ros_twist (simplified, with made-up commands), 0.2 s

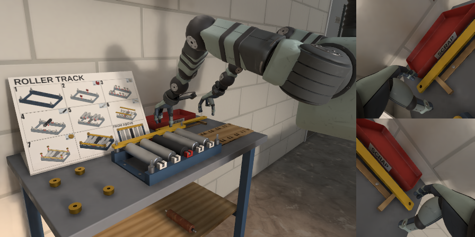R 649 -200 51, 0 0 -100, 100 -1 -1, 66, tips 12 0 104, 20 79 105, 6 79 105, -8 34 55. L 652 85 52, -1 0 -100, -100 1 1, 66, tips 12 0 105, 20 -78 105, 5 -78 106, -8 -34 55. Base. Camera -80 742 375, 67 -68 -29, -71 -71 2

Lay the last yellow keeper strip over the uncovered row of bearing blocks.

right_twist: {linear: {x: 0.001, y: 0.009, z: -0.035}, angular: {x: 0.00, y: 0.00, z: 0.00}}
right_gripper: {position: 0.066}
right_thumb: {thumb_x: 0.000, thumb_y: 0.000, thumb_z: 0.000}
right_index: {index_x: 0.000, index_y: 0.000, index_z: 0.000}
right_middle: {middle_x: 0.000, middle_y: 0.000, middle_z: 0.000}
right_ring: {ring_x: 0.000, ring_y: 0.000, ring_z: 0.000}
left_twist: {linear: {x: -0.004, y: 0.003, z: -0.044}, angular: {x: 0.00, y: 0.00, z: 0.00}}
left_gripper: {position: 0.065}
left_thumb: {thumb_x: 0.000, thumb_y: 0.000, thumb_z: 0.000}
left_index: {index_x: 0.000, index_y: 0.000, index_z: 0.000}
left_middle: {middle_x: 0.000, middle_y: 0.000, middle_z: 0.000}
left_ring: {ring_x: 0.000, ring_y: 0.000, ring_z: 0.000}
cmd_vel: {linear: {x: 0.000, y: 0.000}, angular: {z: 0.00}}
